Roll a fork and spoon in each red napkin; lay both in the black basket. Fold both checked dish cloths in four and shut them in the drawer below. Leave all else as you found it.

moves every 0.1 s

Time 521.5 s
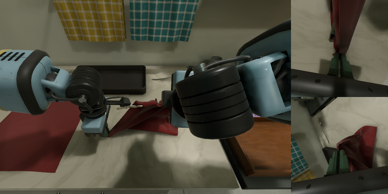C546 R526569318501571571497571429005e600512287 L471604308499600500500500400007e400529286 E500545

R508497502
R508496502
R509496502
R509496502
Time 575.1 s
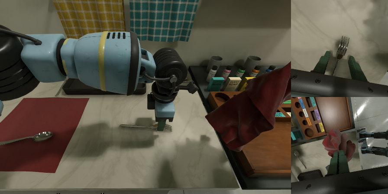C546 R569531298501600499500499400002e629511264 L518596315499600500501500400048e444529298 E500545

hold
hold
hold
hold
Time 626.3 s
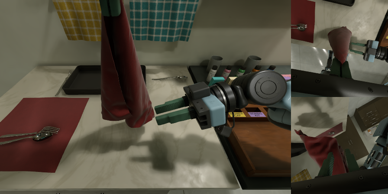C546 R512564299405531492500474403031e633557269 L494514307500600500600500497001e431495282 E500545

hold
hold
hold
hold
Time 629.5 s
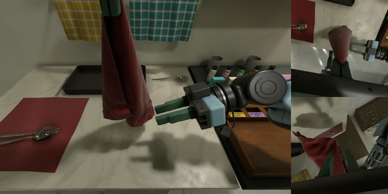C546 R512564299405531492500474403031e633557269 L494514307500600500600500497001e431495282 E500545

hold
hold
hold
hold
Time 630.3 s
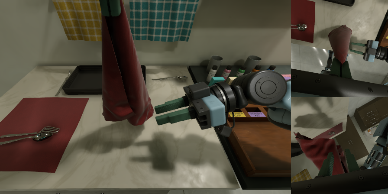C546 R512564299405531492500474403031e633557269 L494514307500600500600500497001e431495282 E500545

hold
hold
hold
hold
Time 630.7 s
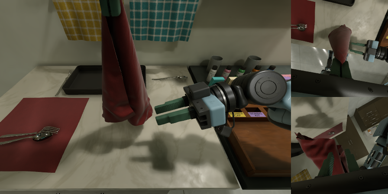C546 R512564299405531492500474403031e633557269 L494514307500600500600500497001e431495282 E500545

hold
hold
hold
hold
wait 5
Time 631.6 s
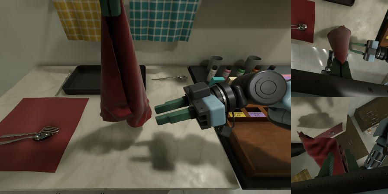C546 R512564299405531492500474403031e633557269 L494514307500600500600500497001e431495282 E500545

hold
hold
hold
hold
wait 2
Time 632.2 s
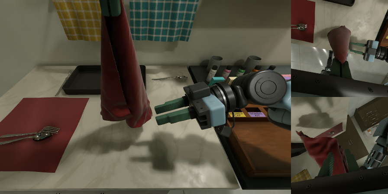C546 R512564299405531492500474403031e633557269 L494514307500600500600500497001e431495282 E500545

hold
hold
hold
hold
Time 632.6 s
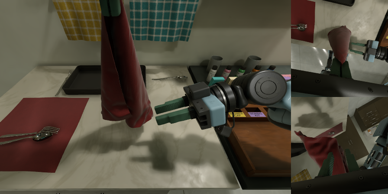C546 R512564299405531492500474403031e633557269 L494514307500600500600500497001e431495282 E500545

hold
hold
hold
hold
hold
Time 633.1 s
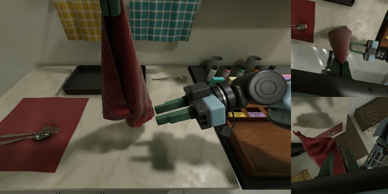C546 R512564299405531492500474403031e633557269 L494514307500600500600500497001e431495282 E500545

R502504501501500500500 L497499500500508500500
R504507501502500499503 L493498501500516500500e494499498
R505508501502500498500 L492498502500519500500e493497496
R505508501502500498504 L492498502500519500500e494497497
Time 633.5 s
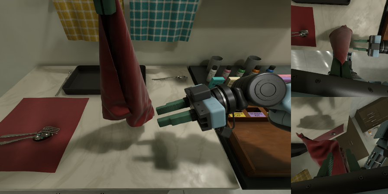C546 R513566299406533492499476403034e634557268 L492513307500600500598500479001e429494281 E500545

R505509501503499498500 L492499502500520500500e494498497
R504509501503499498500 L492499502500519500500e494498497
R504509501503500498500 L492498502500519500500e494499497
R505508501503500498503 L492497502500519500500e494498497
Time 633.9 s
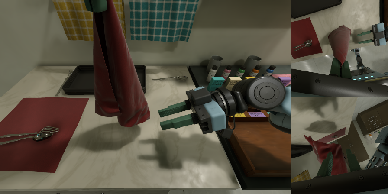C546 R515570300407536493499480402035e634558267 L488512308500600500587500451001e426493280 E500545

R505508501502499498500 L492498502500519500500e494498497
R505509501502499498500 L492498502500519500500e494498497
R504509501503500498500 L492498502500519500500e494499497
R504508501503500498503 L493498501500519500500e495499497
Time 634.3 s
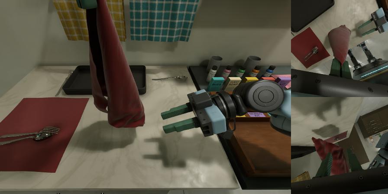C546 R517574300408539494500484401038e635558265 L485512309500600500570500428001e424493279 E500545

R501508502503500498500 L494498502500519500500e496498497
R497509503503500498500 L494498503500519500500e497498497
R494509503503500498500 L495498503500519500500e498498497
R494509502503500498500 L495498503500519500500e498498498
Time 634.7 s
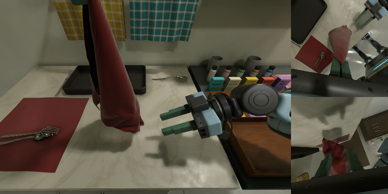C546 R517577301409542496499489401041e634559266 L482511310500600500546500411001e422492277 E500545

R495508502503500498500 L495498503500519500500e498498498
R495509502503500498503 L495498503500519500500e498499498
R494510503503500498500 L496498503500519500500e498499498
R495509503503500498500 L496498503500519500500e498498498
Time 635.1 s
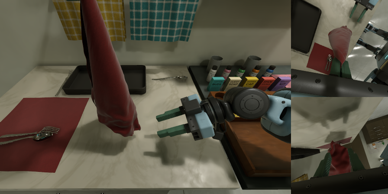C546 R514582302411545498499493400044e633559269 L480510311500600500518500402001e421491277 E500545

R495509502503499498500 L495498503500519500500e498498497
R495509502503499498500 L495498502500519500500e498498497
R495509503503500498500 L495498502500519500500e498498497
R495508503503501498500 L496498503500518500500e499498498
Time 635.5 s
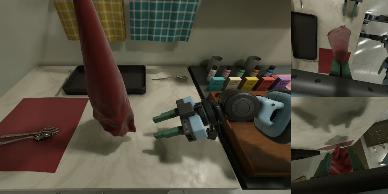C546 R512585303412547499500498400044e631560271 L478509312500600500490500401001e421490275 E500545

R497505501 L498499502500511500500
R499501500
hold
hold
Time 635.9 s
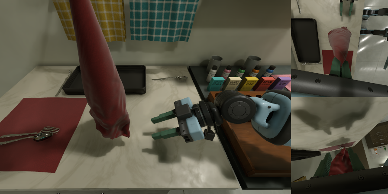C546 R511587303412548500500499400044e630560271 L477509313500600500480500402001e420490275 E500545

hold
hold
hold
hold
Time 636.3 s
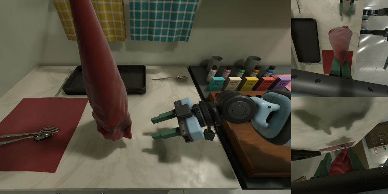C546 R511587303412548500500499400044e630560271 L477509313500600500480500402001e421490275 E500545

hold
hold
hold
hold
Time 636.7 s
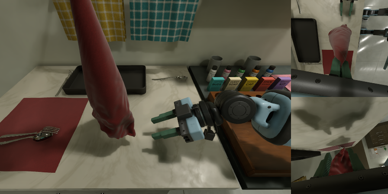C546 R511587303412548500500499400044e630560271 L477509313500600500480500402001e421490275 E500545

hold
hold
hold
hold
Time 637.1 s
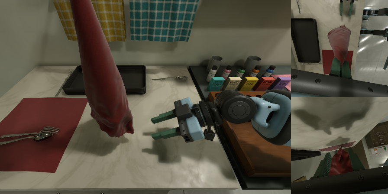C546 R511587303412548500500499400044e630560271 L477509313500600500480500402001e421490275 E500545

hold
hold
hold
hold
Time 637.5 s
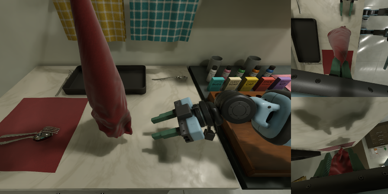C546 R511587303412548500500499400044e630560271 L477509313500600500480500402001e421490275 E500545

hold
hold
hold
hold
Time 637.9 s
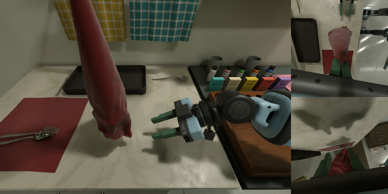C546 R511587303412548500500499400044e630560271 L477509313500600500480500402001e421490275 E500545

hold
hold
hold
hold
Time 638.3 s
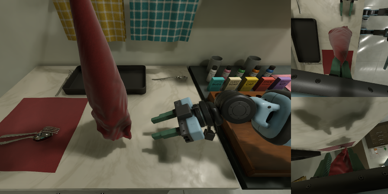C546 R511587303412548500500499400044e630560271 L477509313500600500480500402001e421490275 E500545

hold
hold
hold
hold
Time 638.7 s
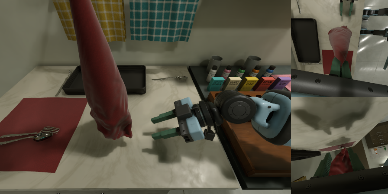C546 R511587303412548500500499400044e630560271 L477509313500600500480500402001e421490275 E500545

hold
hold
hold
hold
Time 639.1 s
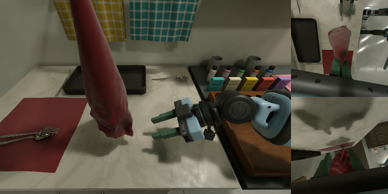C546 R511587303412548500500499400044e630560271 L477509313500600500480500402001e421490275 E500545

hold
hold
hold
hold
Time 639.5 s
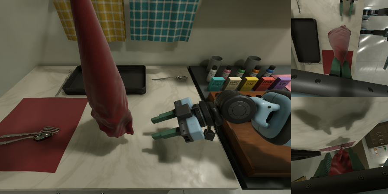C546 R511587303412548500500499400044e630560271 L477509313500600500480500402001e421490275 E500545

hold
hold
R489501497500500500503
R478501494500500500506
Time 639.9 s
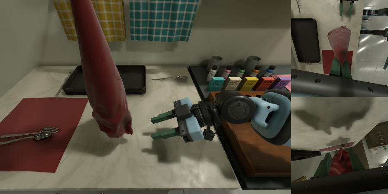C546 R509587303412548500499499400047e629560273 L477509313500600500480500402001e420490275 E500545

R474501492e484496517 L499500500
R475501493e483495517
R480503496e484498514
R484506499e488502510
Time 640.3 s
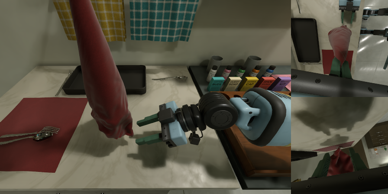C546 R499588300412548500500499400050e622559280 L477509313500600500480500402001e421490275 E500545

R485507500e488503509
R485508500500500500497e487503509
R485508500500500500497
R486507500
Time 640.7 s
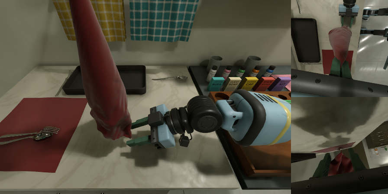C546 R492591300412548500500499400047e616560283 L477509313500600500480500402001e420490275 E500545

R492504500
hold
R500500500
R500500500500500500460
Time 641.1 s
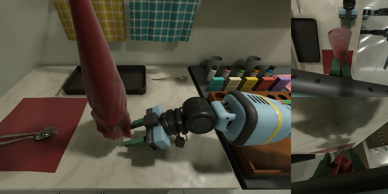C546 R490592300412548500500499400047e614561285 L477509313500600500480500402001e420490275 E500545

R500500500500500500460
R500500500500500500467
hold
hold
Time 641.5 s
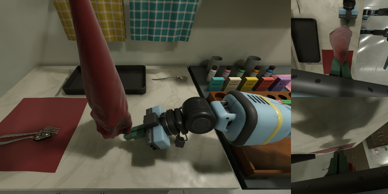C546 R490592300412548500500499400002e614561285 L477509313500600500480500402001e420490275 E500545

hold
hold
hold
hold
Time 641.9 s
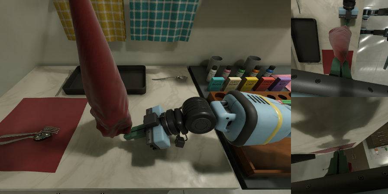C546 R490592300412548500500499400002e614561285 L477509313500600500480500402001e420490275 E500545

hold
hold
hold
hold
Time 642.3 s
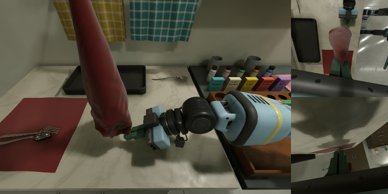C546 R490592300412548500500499400002e614561285 L477509313500600500480500402001e420490275 E500545

hold
hold
hold
hold
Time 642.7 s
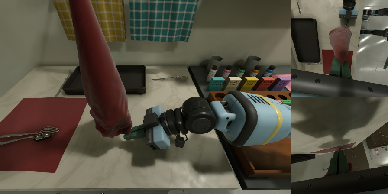C546 R490592300412548500500499400002e614561285 L477509313500600500480500402001e420490275 E500545

hold
hold
hold
hold
